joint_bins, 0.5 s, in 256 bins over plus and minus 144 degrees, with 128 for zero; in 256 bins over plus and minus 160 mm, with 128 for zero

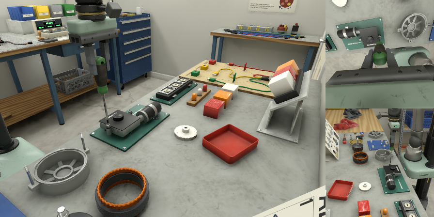R joints -40 5 8 87 -1 88 -131, 335 315 233, 0 0 -100, -3 -100 0, 31. Torso joints 365. Base. Camera 784 -44 415, -50 72 -48, 82 57 0

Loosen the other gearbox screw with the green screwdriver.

127 128 127 129 128 128 182 50 128 128 128 128
